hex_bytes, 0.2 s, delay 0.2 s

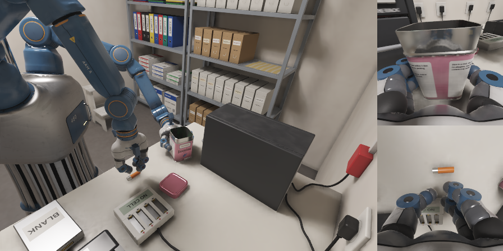R -150 448 458, 5 100 -2, 73 -3 68, 7, tips 0 -17 116, 15 14 120, -15 11 118. L -7 480 623, 46 12 -88, -89 0 -46, 67, tips 0 48 116, 15 -42 117, -15 -42 117. Camera 1426, 3 53 85, 100 -6 0

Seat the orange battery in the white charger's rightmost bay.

82280A84782281382D7B980078180480085B80480087C8008008008008008008008B7800800800800800800800800800
